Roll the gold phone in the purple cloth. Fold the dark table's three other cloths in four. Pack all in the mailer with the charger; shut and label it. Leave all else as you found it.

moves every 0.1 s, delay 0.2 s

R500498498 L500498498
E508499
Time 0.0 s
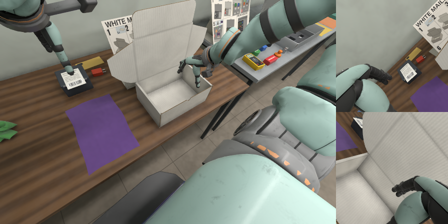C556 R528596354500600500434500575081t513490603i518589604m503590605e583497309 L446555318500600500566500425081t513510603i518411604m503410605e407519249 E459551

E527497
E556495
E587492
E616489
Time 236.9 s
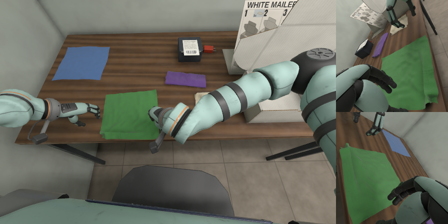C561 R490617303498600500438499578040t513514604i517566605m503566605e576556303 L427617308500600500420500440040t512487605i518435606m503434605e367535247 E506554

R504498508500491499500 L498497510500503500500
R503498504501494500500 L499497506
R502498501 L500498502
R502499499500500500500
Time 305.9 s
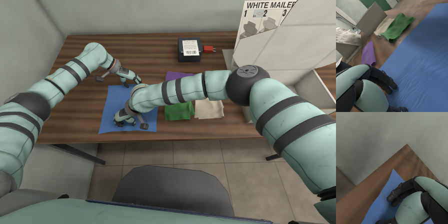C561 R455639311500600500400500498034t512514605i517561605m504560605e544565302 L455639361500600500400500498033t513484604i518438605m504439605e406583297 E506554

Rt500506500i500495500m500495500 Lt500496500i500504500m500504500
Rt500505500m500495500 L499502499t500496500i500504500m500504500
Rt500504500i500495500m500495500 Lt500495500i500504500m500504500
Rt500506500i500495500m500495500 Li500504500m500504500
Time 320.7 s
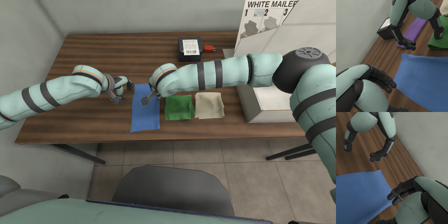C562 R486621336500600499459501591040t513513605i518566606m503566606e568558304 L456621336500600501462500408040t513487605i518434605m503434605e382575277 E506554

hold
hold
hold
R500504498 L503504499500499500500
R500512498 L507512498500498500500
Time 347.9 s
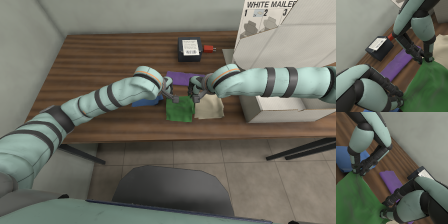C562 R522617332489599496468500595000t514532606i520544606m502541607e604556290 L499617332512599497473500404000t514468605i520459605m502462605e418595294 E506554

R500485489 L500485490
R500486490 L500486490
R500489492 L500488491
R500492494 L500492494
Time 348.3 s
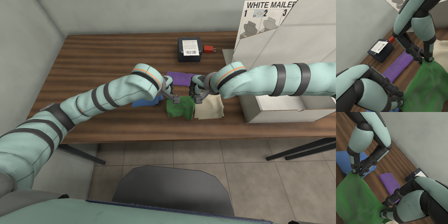C561 R522611328489599496469500595000t514532606i520544606m502541607e606551289 L500611328512599497473500404000t514468605i520459605m502462605e419594295 E506554

R500495496 L500495496
R500497498
hold
hold
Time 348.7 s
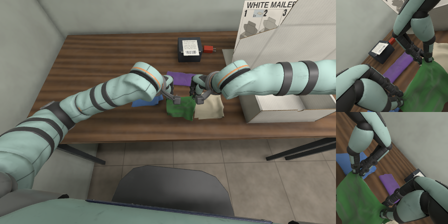C561 R522609326489599496468500595000t514532606i520544606m502541607e606550289 L500609326512599497473500404000t514468605i520459605m502462605e419593296 E506554

hold
hold
hold
hold
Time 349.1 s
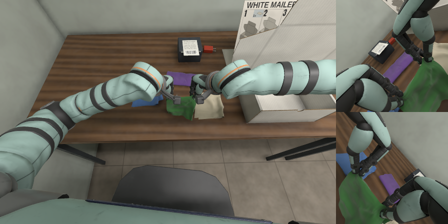C561 R522609326489599496468500595000t514532606i520544606m502541607e606550289 L500609326512599497473500404000t514468605i520459605m502462605e419593296 E506554

hold
hold
hold
R500495499 L500495499
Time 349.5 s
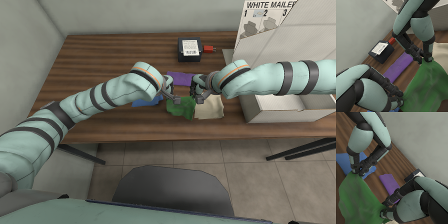C561 R522609326489599496468500595000t514532606i520544606m502541607e606550289 L500609326512599497473500404000t514468605i520459605m502462605e419593296 E506554

R500490499 L501490499
R502483500 L502483500501501500500
R504477501 L503477501
R506475501500501500500 L505475502500501500500
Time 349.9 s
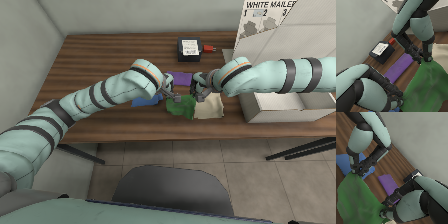C561 R523605327489599496468500595000t514532606i520544606m502541607e607547289 L500605326512599497473500404000t514468605i520459605m502462605e420591298 E506554

R507477502 L507477502500502500500
R508479502499501500500 L508479503500502500500
R510481503500502500500 L509481504500502500500
R512482504500503500500 L511482505500502500500
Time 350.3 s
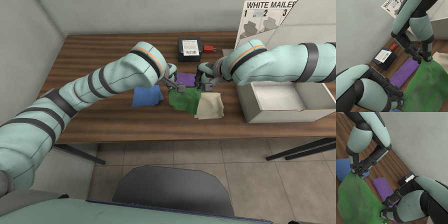C561 R526595328488599496470500595000t514532606i520544606m502541607e609540287 L503595328512599497471500404000t514468605i520459605m502462605e424585303 E506554

R513483504 L514482506500502500500
R516484505500502499500 L516483507500503500500
R518484506500503499500 L517485507500503500500
R519485507500503500500 L519486508500502500500t501480492i496514494m502506497
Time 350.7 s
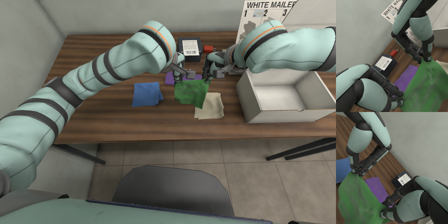C561 R532588330489599496473500596000t514532606i520544606m502541607e613535283 L509588331511599496467500406000t514468605i520459605m502462605e430579308 E506554

R521487507500502500500 L521487509501502500500t502477490i495516492m502507496
R522489508500502500500 L522489510501503500500t502474487i495518490m501509495
R521491507500503500500 L521491509t503470485i496521489m500510494
R516494505 L516493507500502499500t504468482i496523487m501511493
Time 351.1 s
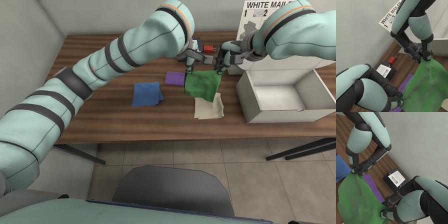C561 R541583334488599497477501597000t514532606i520544606m502541607e617532277 L518583335510599496463500407000t514468605i519459605m504462605e439574311 E506554

R510496503 L510496504t504465480i495525485m501513492
R504497501 L503497501t504468482i496523487m501512493
L499498499501500500500t502474488i497518491m501509495
Lt501482493i498514494m501506497
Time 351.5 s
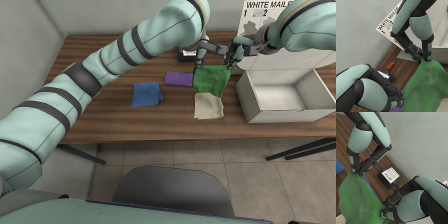C561 R547582336488599497479501598000t514532606i520544606m502541607e619531274 L524582338511599495462500408000t514467604i518459605m504462605e444572312 E506554

Li498513494
hold
hold
hold
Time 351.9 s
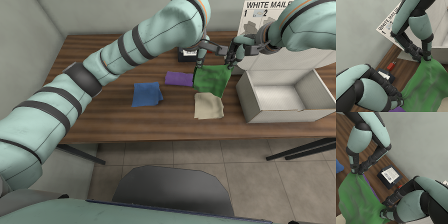C561 R547582336488599497479501598000t514532606i520544606m502541607e619531274 L524582338510599496462500408000t515469605i517460605m506461606e444572312 E506554

L498499499
hold
hold
hold
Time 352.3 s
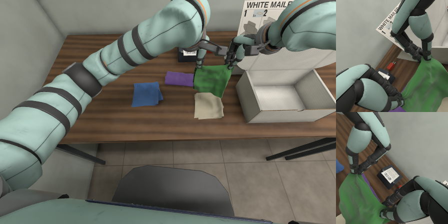C561 R547582336488599497479501598000t514532606i520544606m502541607e619531274 L524582338510599496462500408000t515469605i517460605m506461606e444572312 E506554

L499498499
B500499500
B500493501
B499484503
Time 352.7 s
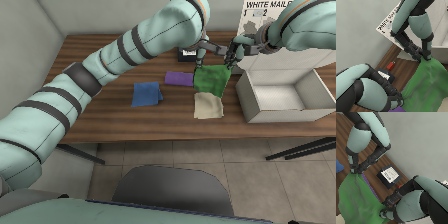C561 R547582336488599497479501598000t514532606i520544606m502541607e619531274 L524582338511599496462500408000t515469605i517460605m506461606e444572312 E506554

B499474505
B498465506
B498456507
B498449509
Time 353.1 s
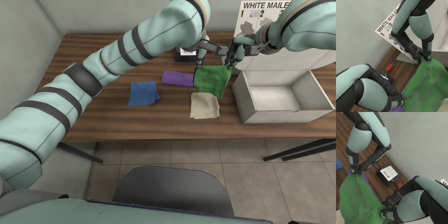C562 R547582336489599497479501598000t514532606i520544606m502541607e621531273 L524582338511599496462500408000t515469605i517460605m506461606e446572311 E506554

B497443510
B497438511
B497435511
B497434511
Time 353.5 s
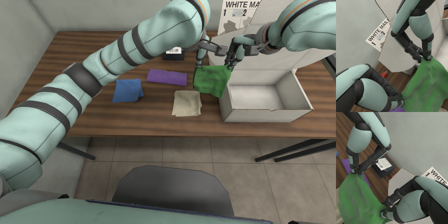C561 R547582336488599497479501598000t514532606i520544606m502541607e620531274 L524582338511599496462500408000t515469605i517460605m506462606e444572312 E506554

B497433512
B498434512
B498437511
B497442510
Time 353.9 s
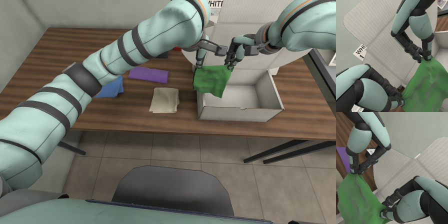C561 R547582336488599497479501598000t514532606i520544606m502541607e619531274 L523582338510599496462500408000t515469605i517460605m506461606e443572312 E506554

B497448509
B498456507
B499464506
B499472505
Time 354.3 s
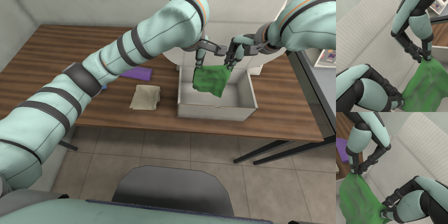C561 R546582336488599497479501598000t514532606i520544606m502541607e618531274 L523582338510599496462500408000t515469605i517460605m506461606e442572312 E506554

B499482503
B499492501
hold
hold
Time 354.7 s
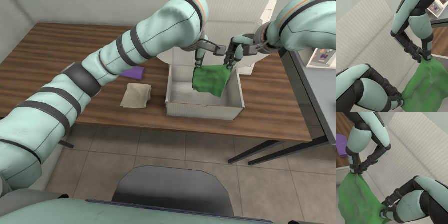C561 R546582336488599497479501598000t514532606i520544606m502541607e617531274 L523582338510599496462500408000t515469605i517460605m506461606e442572312 E506554

hold
hold
hold
hold
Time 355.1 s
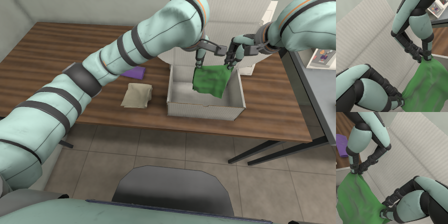C561 R547582336488599497479501598000t514532606i520544606m502541607e620531274 L524582338511599496462500408000t515469605i517460605m506461606e444572312 E506554

hold
hold
hold
hold
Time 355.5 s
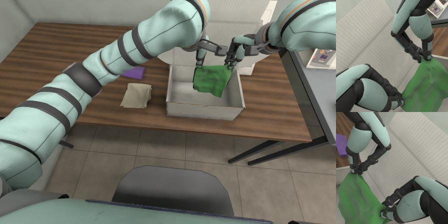C561 R547582336488599497479501598000t514532606i520544606m502541607e619531274 L524582338510599496462500408000t515469605i517460605m506461606e444572312 E506554

hold
hold
hold
hold
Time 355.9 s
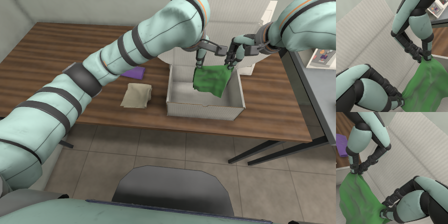C561 R547582336488599497479501598000t514532606i520544606m502541607e619531274 L524582338510599496462500408000t515469605i517460605m506461606e444572312 E506554

hold
hold
hold
hold
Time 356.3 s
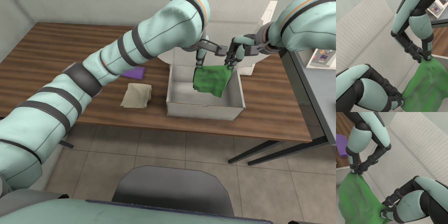C561 R547582336488599497479501598000t514532606i520544606m502541607e619531274 L524582338511599496462500408000t515469605i517460605m506461606e444572312 E506554

hold
hold
R499500499 L499500499
R499502499 L499502499
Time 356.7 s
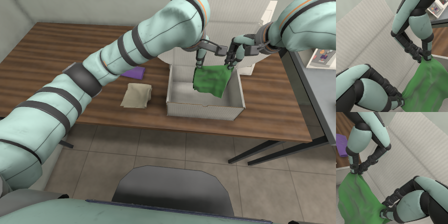C561 R547582336488599497479501598000t514532606i520544606m502541607e619531274 L524582338510599496462500408000t515469605i517460605m506461606e444572312 E506554

R499505499 L499505499
R499508498 L499508499
R499512498 L499512498
R499514498 L499514498
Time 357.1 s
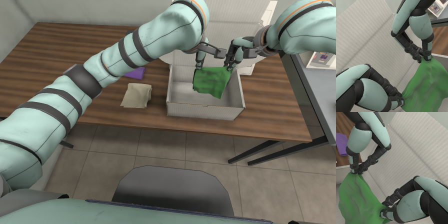C561 R547585336488599497479501598000t514532606i520544606m502541607e619533274 L524585338511599496462500408000t515469605i517460605m506461606e443574311 E506554

R499515499 L499515498
R499515498501501500500 L498515498500500499500
R499515498 L498515498
R499515497 L499514498
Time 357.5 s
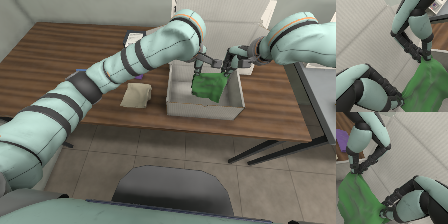C561 R547592336488599497479500598000t514532606i520544606m502541607e619537275 L524592338511599496462500408000t515469605i517460605m506461606e442579309 E506554

R499514497 L499514497
R499514496 L499513496
R499513493 L498513493
R498512490 L498513490
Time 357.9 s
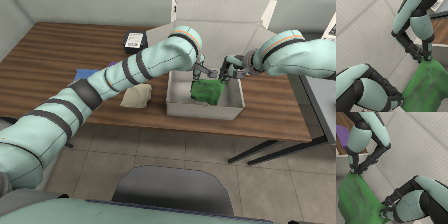C561 R547599335488599498479500598000t514532606i520544606m502541607e620541275 L524599337511599496462500408000t515469605i517460605m506461606e441583307 E506554

R498512489 L498513489
R498513489 L498513489
R498513490 L498513490
R498513492 L498513493
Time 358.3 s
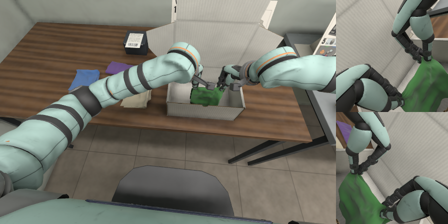C561 R546605331488599498480500598000t514532606i520544606m502541607e621545274 L523606333511599496462500408000t515469605i517460605m506461606e439588304 E506554

R499515496 L499514496
R499515500 L499515499
R499514502 L499514501
R500513503 L499513504
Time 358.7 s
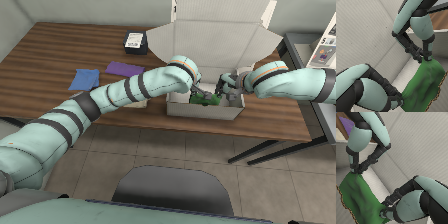C561 R546612329488599498479500598000t514532606i520544606m502541607e620550274 L523612331511599496462500408000t515469605i517460605m506461606e438591301 E506554

R500512506 L500512507
R500511508 L500511508
R501511511 L500511510
R501510512 L500511512
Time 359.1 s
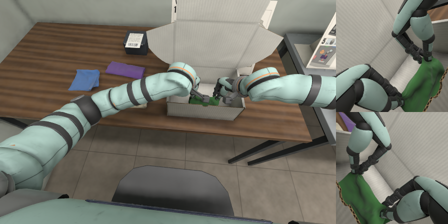C561 R546619332488599497479500598000t514532606i520544606m502541607e619554275 L523619334511599496462500408000t515469605i517460605m506461606e438593300 E506554

R501510513 L500510513
R500510513e493504508 L500510513
R500510512 L500510512t500479492i499513494m498507496
R500509511 L500510511t500481492i499512494m498506496
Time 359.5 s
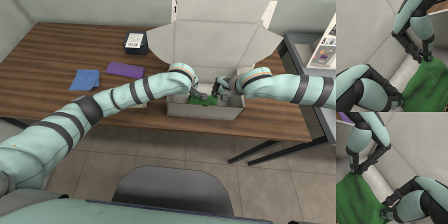C561 R547624338488599497479500598000t514532606i520544606m502541607e617557278 L524624340511599495462500408000t515469605i517460605m506461606e439593300 E506554

R501509511 L500510511
R501510511 L500509511
R500510511 L501509511i498513494
R501510511 L501509511t499482493
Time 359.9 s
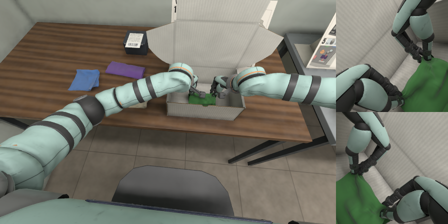C561 R547629343488599497479500598000t514532606i520544606m502541607e614559280 L524629345511599495462500408000t516468605i518459605m505462605e440592300 E506554

R501509511 L500509511
R500508511 L500509511
R500507509 L500507510
R500505507 L499505507
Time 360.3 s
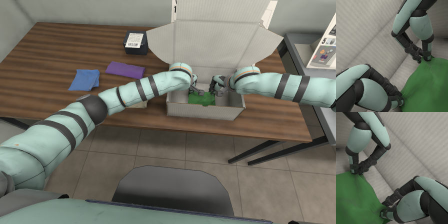C561 R548634349488599497479500598000t514532606i520544606m502541607e611562282 L525634351511599495462500408000t515468605i517459605m504462605e442592301 E506554

R500503505 L499503504
R500501502 L500501502
hold
R499498500 L499499500
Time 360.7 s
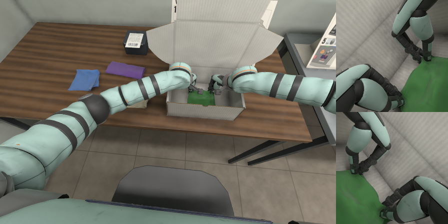C561 R548636351488599497479500598000t514532606i520544606m502541607e609564283 L525636353511599496462500408000t515468605i517459605m504462605e444592301 E506554

hold
hold
L499498500
R500498501t500514495i497493497m502497497 L499498501t499489495i500506497m499499499
R500498502t499500498i498505499m501508499 L500498501t498501499i501492501m499488501
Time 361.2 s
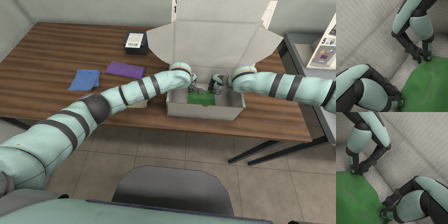C561 R548636352488599498479500598000t514532606i520544606m502541607e609564284 L525636354511599496462500408000t515468605i517459605m504462605e444592301 E506554

Rt499490499i499514500m501513500 L500498501t498510500i500485501m499482501
R500498501t499487499i499514499m501513499 L499497502t498512500i499483500m500484500
R500498502m501511500 L500497502i499488499m500488499
R499498502t500494500i499504499 L500498501t499505500i500495500m500495500
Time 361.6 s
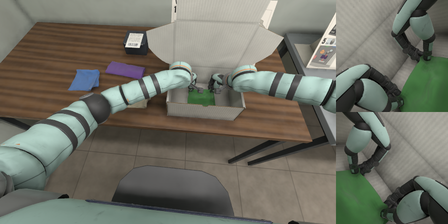C561 R548636352488599497479500598009t513529604i518551606m503550606e609563284 L525636355511599496462500408009t514472604i518450606m503450606e444591301 E506554

R499498501m500503500 L500498501i500499500
R499497501i500499500 L499498501
R499497501 L499498501
Rt500501500 L499498501
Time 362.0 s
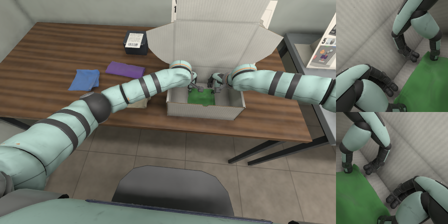C561 R549636354488599497479500598025t513520604i518558605m504558606e608563284 L526636356511599496462500408024t512479605i518442605m503442605e445590302 E506554

Rm500500499
hold
hold
R500494499500500499500 L499493499
R500488499m500500501 L499488498
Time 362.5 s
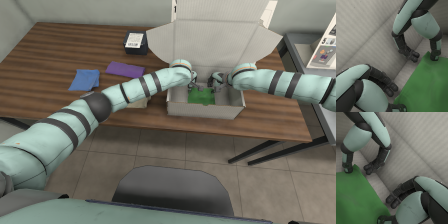C561 R549636354488599498479500598024t513521604i518558605m504557605e608563285 L526636356511599496462500408024t512479605i518442605m503443605e445590302 E506554

R499480499 L500480498
R498473498 L500473498
R499469496 L499469496
R498468494 L498468494e497487508
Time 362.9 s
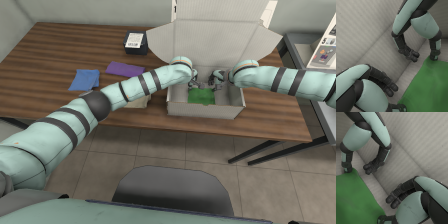C562 R549630354489599498480500598024t513521604i518558605m504557605e610558284 L526630356511599496462500408024t512479605i518442605m503443605e445588303 E506554

R497468492 L498468492499500500500
R496469490 L497468490
R495470488e504480498 L497470488
R495472488 L497472488
